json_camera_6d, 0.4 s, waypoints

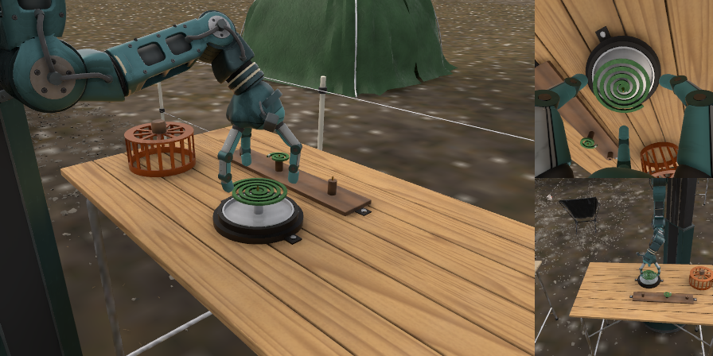R -21 -10 792, 0 91 41, -97 -9 21, 116, tips 0 -67 153, 57 33 153, -57 33 153. Base. Camera 411, 0 -91 -41
{"arm": {"position": [-0.021, -0.010, 0.792], "rotation": [-0.227, 0.403, -0.887, -0.974, -0.092, 0.207], "gripper": 0.116, "thumb": [0.000, -0.067, 0.153], "index": [0.057, 0.033, 0.153], "middle": [-0.057, 0.033, 0.153]}, "base": [0.000, 0.000, 0.000]}

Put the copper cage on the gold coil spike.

{"arm": {"position": [-0.048, -0.036, 0.815], "rotation": [-0.240, 0.401, -0.884, -0.971, -0.097, 0.220], "gripper": 0.093, "thumb": [0.000, -0.054, 0.153], "index": [0.046, 0.027, 0.153], "middle": [-0.047, 0.027, 0.153]}, "base": [0.000, 0.000, 0.000]}
